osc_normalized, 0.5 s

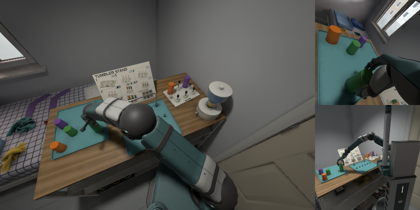R 279 671 102, 0 0 -100, 33 94 -1, 61, tips 15 9 125, 24 84 126, 6 85 125. Base. Camera 13 188 765, 60 12 -79, 20 -98 0

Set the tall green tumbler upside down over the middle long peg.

[0.000, 0.000, 0.000, 0.000, 0.000, 0.000, 0.02, 0.001, 0.045, 0.000, 0.000, -0.051, 0.000, 0.000, -0.055, 0.000, 0.000, 0.000, 0.000]
